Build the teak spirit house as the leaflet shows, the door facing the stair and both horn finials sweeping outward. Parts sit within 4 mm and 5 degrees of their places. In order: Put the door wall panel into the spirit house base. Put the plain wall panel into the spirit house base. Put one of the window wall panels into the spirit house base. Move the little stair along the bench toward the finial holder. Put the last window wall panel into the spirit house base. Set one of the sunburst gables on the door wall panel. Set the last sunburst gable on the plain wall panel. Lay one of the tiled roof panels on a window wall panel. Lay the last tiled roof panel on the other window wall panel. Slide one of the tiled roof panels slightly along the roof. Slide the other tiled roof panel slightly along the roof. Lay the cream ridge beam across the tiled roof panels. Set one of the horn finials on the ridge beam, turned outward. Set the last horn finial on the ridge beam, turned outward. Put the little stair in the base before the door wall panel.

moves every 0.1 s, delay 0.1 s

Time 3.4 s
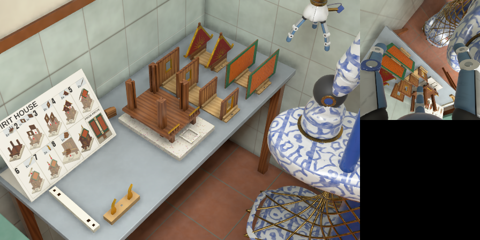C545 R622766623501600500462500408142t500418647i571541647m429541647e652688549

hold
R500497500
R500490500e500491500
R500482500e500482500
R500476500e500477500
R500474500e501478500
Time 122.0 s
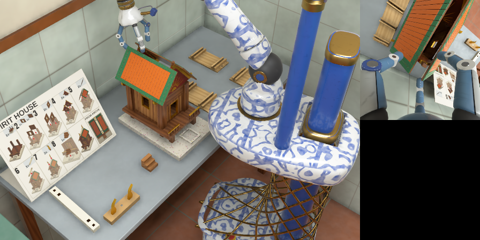C545 R463766612523596482438500422080t500452647i542524647m458524647e520691588

R504500497
R502500498
Rm501501500
hold
hold
R495499504m502501500
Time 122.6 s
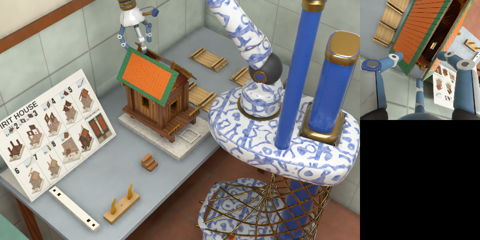C545 R464766611523596482438501422080t500452647i542524647m457524647e521690588

R491497507
R492492507
R496486504m500499500
R500478500
R502476498
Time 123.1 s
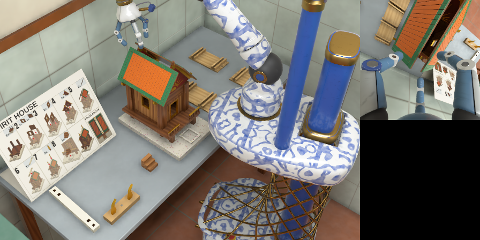C545 R461760613523596482438501422080t500452647i542524647m459524647e519693589

R502484498
R501494499
hold
hold
R503495498501500501500
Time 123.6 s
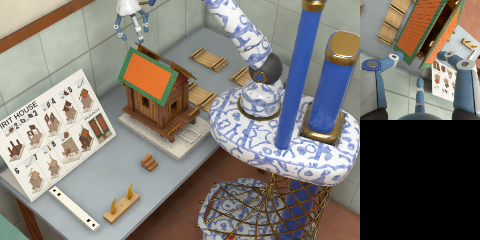C545 R461756613523596482438501422080t500452647i542524647m459524647e520692589

R507490494502500503500
R516486484505500506500
R525488474508500509500
R531496469509500511500
R530507471509500511500
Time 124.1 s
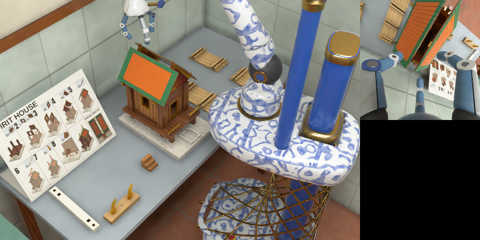C545 R470752604511599492438501422080t500452647i542524647m459524647e538678578

R524515478507500509500
R517517485505500507500
R509514491503500504500
R504510496
R501505499
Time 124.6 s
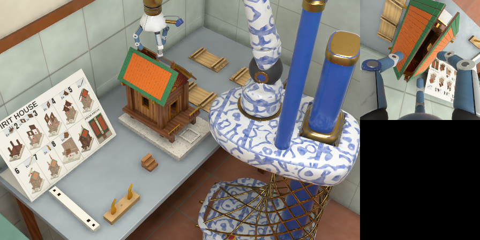C545 R478759597500600501438501422080t500452647i542524647m459524647e551672570

hold
R500500500
hold
hold
R496495495t500501500i499500500m501499500
R492492487t500507499i491495499m509495499
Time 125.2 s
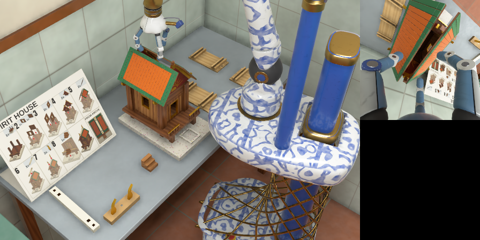C545 R477759596500600501438501422080t500452647i542524647m459524647e551672570

R484494474t500502500i498499500m502499500
R476500462500501500500t500506499i493496499m507496499
R472508456t500500501i501501500m499501500
R472516455499501500500
R473523456499501500500
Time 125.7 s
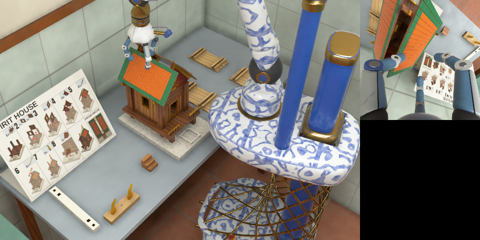C545 R466761578501600501437501422069t500457647i537521646m464521646e543674569

R474528457t500499500
R475531459499501501500
R477534460499502501500
R478535461e470517486
R478537462500501501500
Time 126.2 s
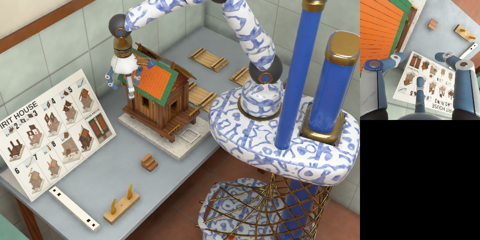C545 R453777556501600500435501424071t500456647i538522646m463522646e527682564

R478539464500501501500
R479540465499501501500
R480541466499501501500
R481542466
R481543468500501501500
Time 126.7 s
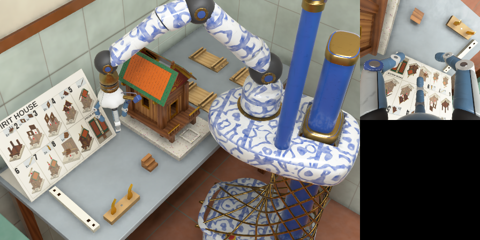C545 R443798538501600500434501425071t500456647i538522646m463522646e510695555

R481543469
R482544469
R483545470
R484545471
R484544473
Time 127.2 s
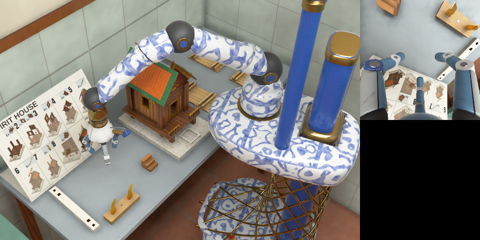C545 R433821521501600501433501426071t500456647i538522646m463522646e498716545

R487539478
R490532483
R493521490
R495513494
R498506498
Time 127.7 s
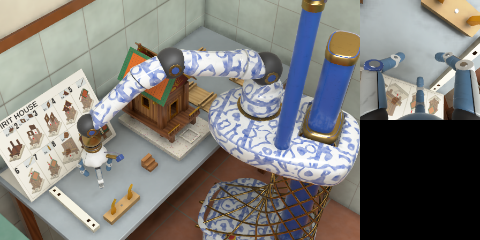C545 R429835513501600500433501426071t500456647i538522646m463522646e493731539

hold
hold
hold
hold
R500500501 B501503500
B503512500
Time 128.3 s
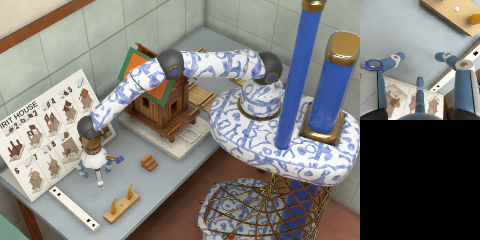C545 R428836513500600500433500426071t500456647i538522646m463522646e493731539

B506524500
B509536500
B511543500
B512546500
B512545500
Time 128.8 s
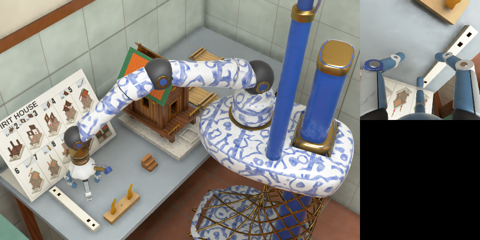C545 R417836498500600500433500426071t500456647i538522646m463522646e482731524

B510540500
B508531500
B505519500
hold
hold
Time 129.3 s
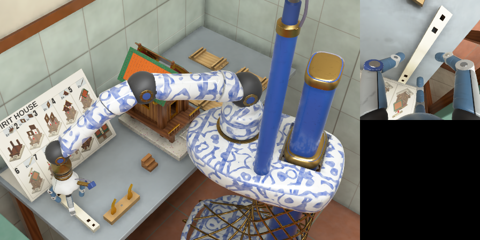C545 R408836487500600500433500426071t500456647i538522646m463522646e473731513

hold
hold
R499507501
R499513503
R498521503
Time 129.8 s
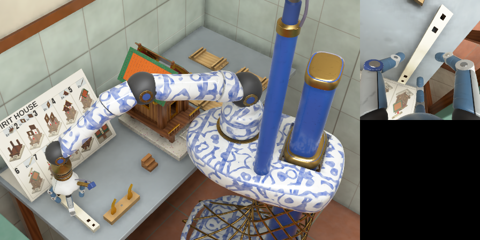C545 R408839487500600500433500426071t500456647i538522646m463522646e473733513

R498525503500501500500
R499521502
R499513501
R500505500
hold
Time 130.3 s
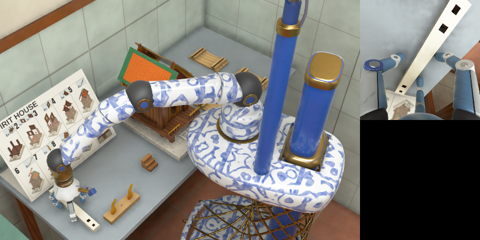C545 R408847488500600500433500426071t500456647i538522646m463522646e471740513

hold
hold
Rt500512501i492495501m508495501
R500500500t500512502
Rt500512501i492495501m508495501
Rt500514500i491495500m509495500
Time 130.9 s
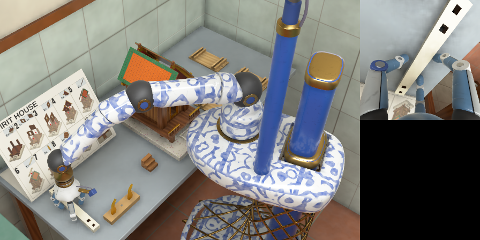C545 R408848488500600500433500426053t500467648i531518647m469518647e471740513

Rt500514498i492495499m508496499
hold
Rt500510497i495497499m505496499
Rt500514496i493494499m507493499
Rt500518494i491491498m508490498
Rt500519493i492489497m508488497
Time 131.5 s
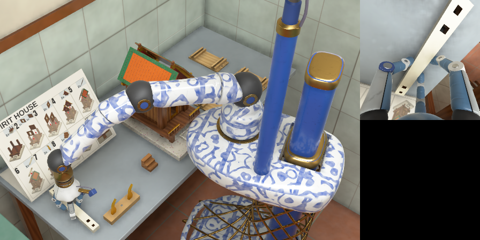C545 R408847488500600500433500426038t500478648i524517648m476517648e471740513

Rt500520491i491486495m508485495
Rt500522489i492484495m508484495
R500498500
R500492500
R501483502
R506468507
R511457514
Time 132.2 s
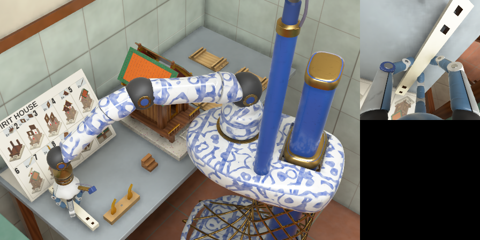C545 R409841489500600500433500426037t500478648i523516648m476516648e472733514

R516452521
R518453525500499500500
R520454528
R523455530
R524457531
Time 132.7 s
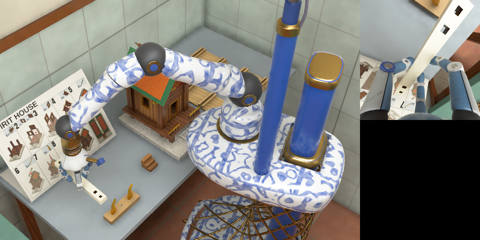C545 R418817502499600500433499426037t500478648i523516648m476516648e482707524

R524458532
R525459533
R525461534
R526462535500499499500
R527463536
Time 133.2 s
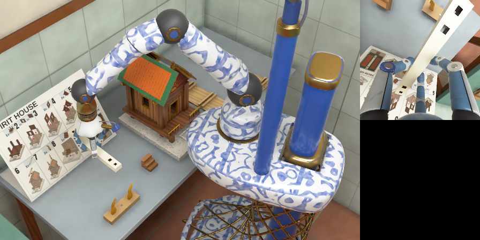C545 R431797519498600500434499425037t500478648i523516648m476516648e498688534

R527464537
R528465537
R528467537
R528468538
R528469539500499499500
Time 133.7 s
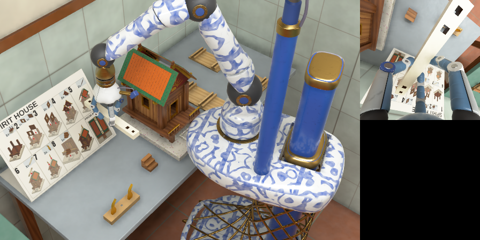C545 R445779538499600500434499425037t500478648i523516648m476516648e517677541

R529470540
R530471541
R530473542
R530474542500500499500
R531476542
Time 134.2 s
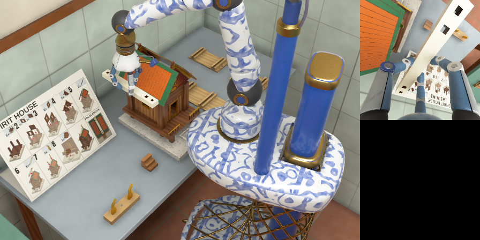C545 R461765559499600499435498424037t500478648i523516648m476516648e534671542

R532478543
R532479544
R530482542500499499500
R528486540
R523491534
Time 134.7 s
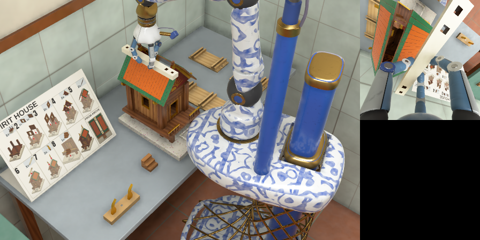C545 R476755581499600498435498424037t500478648i523516648m476516648e543670541

R518496526
R511503514501500500500
R504507506
R501505501
hold
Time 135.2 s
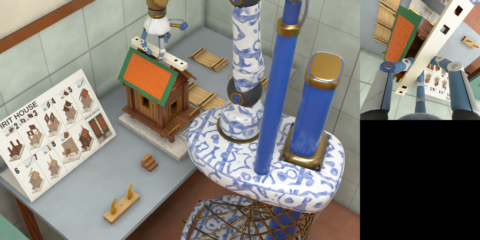C545 R481756588499600499435498424037t500478648i523516648m476516648e544670542

R500500500
hold
hold
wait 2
R498501505
R496502512
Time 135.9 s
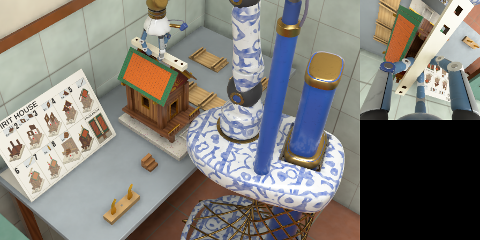C545 R481756588499600499435499424037t500478648i523516648m476516648e544670542

R495503518499500501500
R494504520
R495504516499500501500
R497504510
R499504504
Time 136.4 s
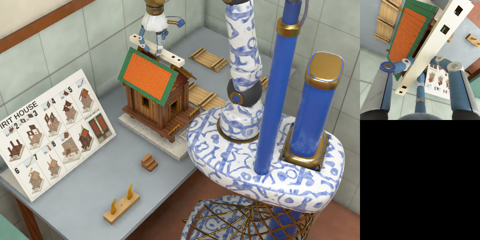C545 R478758596498600497436496424037t500478648i523516648m476516648e538671547

R500504501
R500505500
R500505500
hold
hold
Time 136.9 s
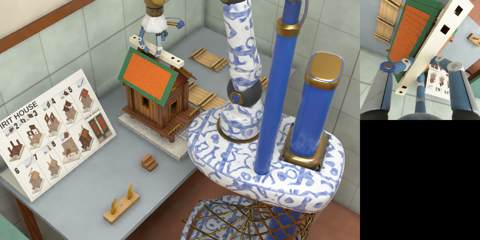C545 R478761597498600497435496424037t500478648i523516648m476516648e537671548

hold
R500502500500500501500
R499504500
R500505500
R500505500
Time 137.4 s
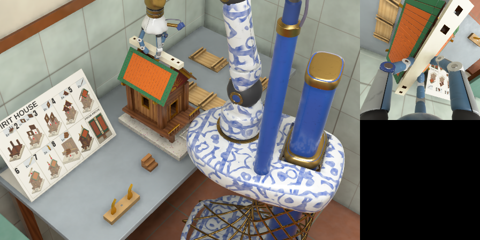C545 R478762597497600497436496424037t500478648i523516648m476516648e537671548

R500504500
R500503500
hold
hold
Rt500504498
Rt500506497
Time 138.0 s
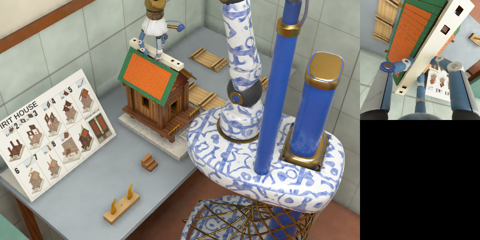C545 R478763597497600497436496424037t500478648i523516648m476516648e536671548

R499501501t500509496
R500500501t500516494i495490497m506490497
R501501501t500520492i496493497m504492497
Rt500521492i497494498m503493498
hold
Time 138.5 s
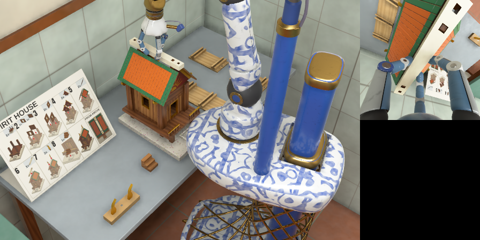C545 R478763597497600497436496424037t500476648i523514647m476514648e536671548

hold
hold
R501501499
R502501498
hold
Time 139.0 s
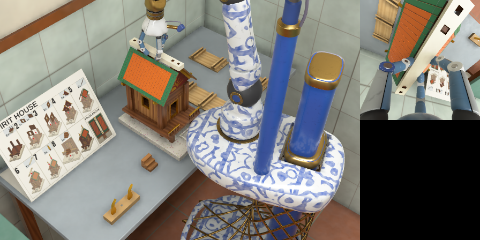C545 R479763596497600497436496424037t500478647i524516647m476516648e537671548

hold
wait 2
R501501499
hold
R501501499
R501501498
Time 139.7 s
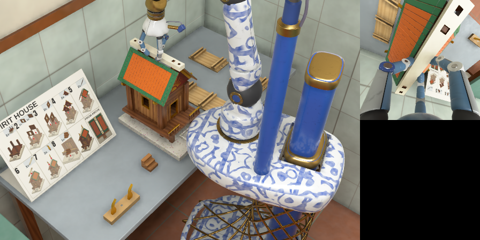C545 R479763596497600497436496424037t500478647i524516647m476516648e537671547

R502501498
hold
hold
R502501498
hold
R500500500500500500500
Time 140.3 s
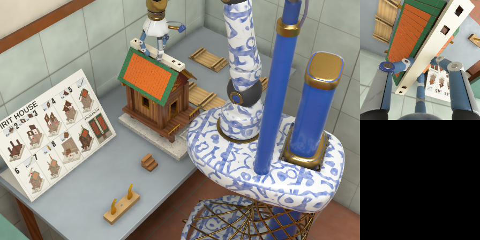C545 R479763596497600497436496424037t500478647i523517647m475516648e538671547

hold
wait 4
R499502501499501499500
R498502502
hold
hold
